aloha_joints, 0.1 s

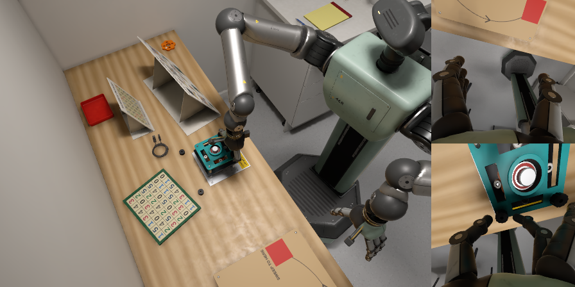R joints 120 37 -122 112 -71 17 -87, 490 -210 125, -2 -4 -100, -36 -93 5, 36, tips 0 -28 145, 23 103 128, 0 25 147, -23 103 128. L joints 151 47 -132 120 -78 36 -118, 439 282 278, 0 0 -100, 0 -100 0, 126, tips 0 76 145, 23 -74 147, 0 -74 147, -23 -74 147. Torso joints 698. Base. Camera 888 263 1222, -29 -43 -86, -80 61 -4
[2.630, 0.823, -2.301, 2.093, -1.359, 0.628, -2.061, 1.00, 0.000, 0.076, 0.145, 0.023, -0.074, 0.147, 0.000, -0.074, 0.147, -0.023, -0.074, 0.147, 2.086, 0.638, -2.135, 1.960, -1.241, 0.290, -1.525, 0.29, 0.000, -0.028, 0.145, 0.023, 0.103, 0.128, 0.000, 0.025, 0.147, -0.023, 0.103, 0.128, 0.698, 0.000, 0.000, 0.000]

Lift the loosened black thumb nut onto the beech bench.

[2.630, 0.823, -2.301, 2.093, -1.359, 0.628, -2.061, 1.00, 0.000, 0.076, 0.145, 0.023, -0.074, 0.147, 0.000, -0.074, 0.147, -0.023, -0.074, 0.147, 2.057, 0.654, -2.096, 1.942, -1.272, 0.300, -1.052, 0.29, 0.000, -0.028, 0.145, 0.023, 0.103, 0.128, 0.000, 0.026, 0.147, -0.023, 0.103, 0.128, 0.698, 0.000, 0.000, 0.000]
